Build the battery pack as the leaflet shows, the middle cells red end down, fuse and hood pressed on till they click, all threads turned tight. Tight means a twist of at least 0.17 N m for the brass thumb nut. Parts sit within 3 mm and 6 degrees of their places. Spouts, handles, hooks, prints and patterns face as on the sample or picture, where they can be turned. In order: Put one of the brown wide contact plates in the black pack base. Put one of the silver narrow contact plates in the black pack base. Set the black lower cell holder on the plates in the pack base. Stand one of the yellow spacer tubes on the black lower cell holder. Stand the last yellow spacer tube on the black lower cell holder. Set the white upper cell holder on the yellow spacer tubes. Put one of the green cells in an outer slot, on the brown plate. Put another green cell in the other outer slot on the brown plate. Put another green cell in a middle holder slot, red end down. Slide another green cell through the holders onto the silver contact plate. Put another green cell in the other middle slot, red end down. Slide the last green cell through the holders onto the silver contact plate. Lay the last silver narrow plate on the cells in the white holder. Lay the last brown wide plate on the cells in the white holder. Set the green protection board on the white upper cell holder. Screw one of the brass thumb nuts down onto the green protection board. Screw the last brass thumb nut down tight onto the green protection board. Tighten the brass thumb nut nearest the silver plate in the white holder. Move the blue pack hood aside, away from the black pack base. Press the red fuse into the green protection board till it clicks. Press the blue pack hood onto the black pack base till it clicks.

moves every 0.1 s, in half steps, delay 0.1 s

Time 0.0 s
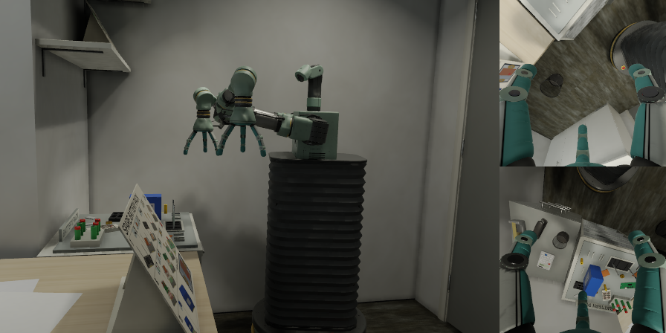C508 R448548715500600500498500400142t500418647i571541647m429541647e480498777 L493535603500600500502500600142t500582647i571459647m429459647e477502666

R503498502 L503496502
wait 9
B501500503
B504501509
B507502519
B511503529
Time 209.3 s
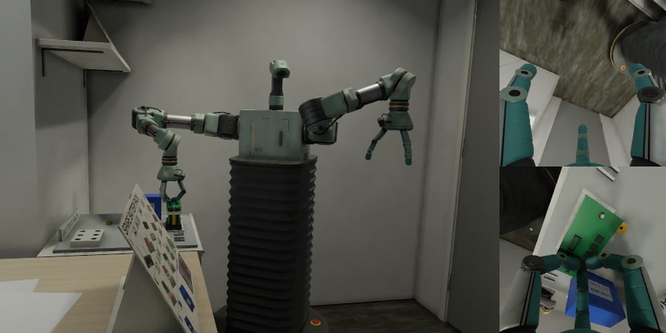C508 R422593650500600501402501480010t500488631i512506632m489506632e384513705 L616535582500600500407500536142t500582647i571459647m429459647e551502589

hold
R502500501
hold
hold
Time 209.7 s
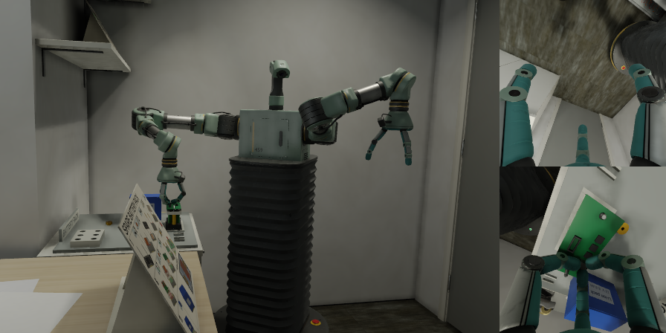C508 R422594650500600501402501480010t500488631i512507632m488506633e384514705 L616535582500600500407500536142t500582647i571459647m429459647e551502589

R502498501
R502500501t500506497i488495491m512494491
Rt500502499i496498497m504498497
Rt500499500i501500500m499500500
Rt500498500i502501500m498501500
Rt500496500i503502500m497502500
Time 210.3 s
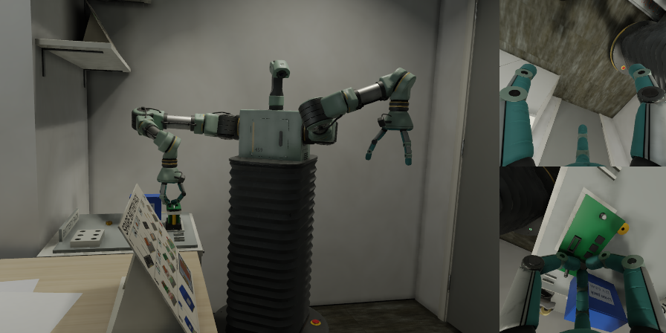C508 R422595650500600501402501480011t500487632i513507632m488506633e384514705 L616535582500600500407500536142t500582647i571459647m429459647e551502589

hold
Ri501501500
Rm498501500
Rm499501500
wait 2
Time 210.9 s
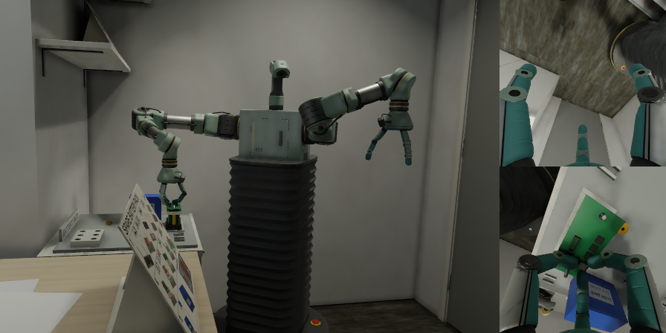C508 R422595650500600501402501480018t500484631i515508632m485508633e384514705 L616535582500600500407500536142t500582647i571459647m429459647e551502589

Rt500496501i503502501m497502500
hold
hold
Ri502502500
R500498503
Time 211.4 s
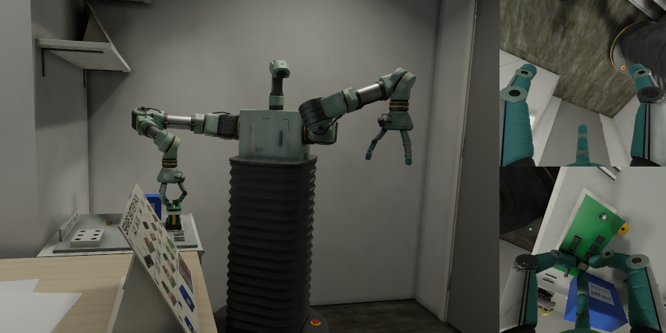C508 R422595650500600501402501480024t500480632i517509632m482510633e384514705 L616535582500600500407500536142t500582647i571459647m429459647e551502589

R498498506i502501500
R496498509
R493498512
R494498511
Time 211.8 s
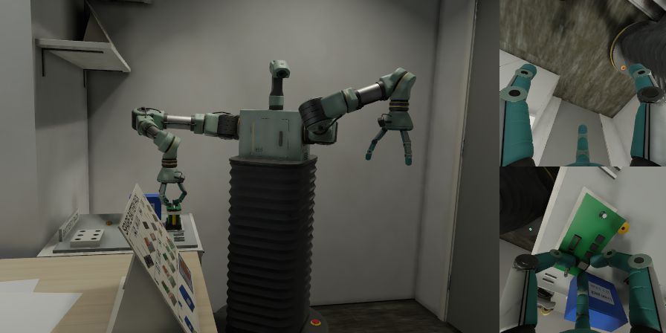C508 R422595651500600501402501480026t500480632i518511632m482510633e384514706 L616535582500600500407500536142t500582647i571459647m429459647e551502589

R498498509i499500500
R501498506
hold
R503498502
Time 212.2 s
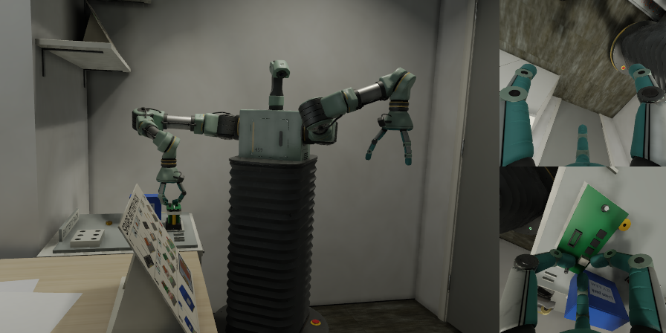C508 R421595652500600501402501480025t500479632i518511632m482510633e384514707 L616535582500600500407500536142t500582647i571459647m429459647e551502589

hold
R503496502
R503496502
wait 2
R502498504
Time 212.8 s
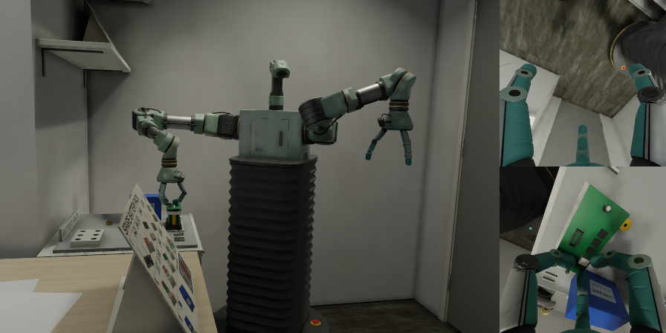C508 R422595652500600501402501480026t500479632i518511632m482510633e384514707 L616535582500600500407500536142t500582647i571459647m429459647e551502589

hold
hold
R502498501
hold
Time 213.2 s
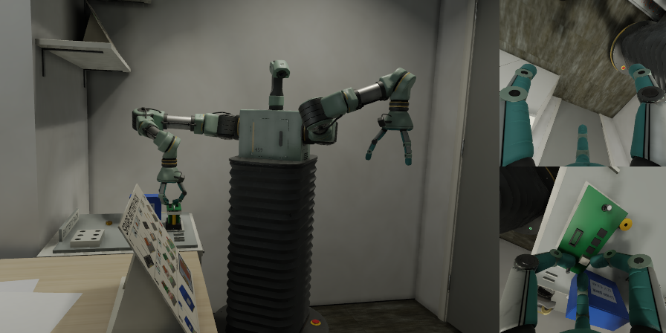C508 R422595652500600501402501480026t500479632i518511632m482510633e384514707 L616535582500600500407500536142t500582647i571459647m429459647e551502589

hold
R500496500
R500492500
R498484499
R500476500
R500478500
hold
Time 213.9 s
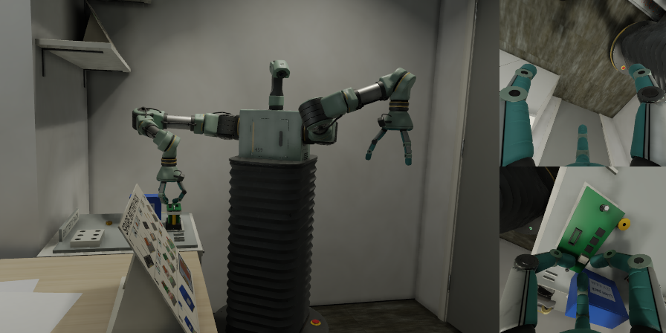C508 R421593652500600501402500480025t500479632i518511632m482510633e384513708 L616535582500600500407500536142t500582647i571459647m429459647e551502589

hold
hold
hold
R497486488500512500500t500496500i504502500m497502500
R491476471500530500500
